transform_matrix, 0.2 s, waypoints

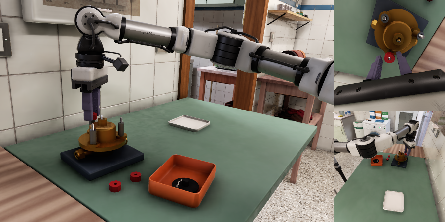R 831 198 974, 0 0 -100, -45 89 1, 35. Base. Camera 322 626 1183, 53 -80 -29, -83 -56 5
matrix: -0.893 -0.451 -0.003 0.831 -0.451 0.893 0.005 0.198 0.000 0.005 -1.000 0.974; gripper: 0.035
base: 0.000 0.000 0.000

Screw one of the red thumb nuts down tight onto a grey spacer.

matrix: -0.817 -0.576 -0.004 0.832 -0.576 0.817 0.005 0.198 0.000 0.006 -1.000 0.974; gripper: 0.000
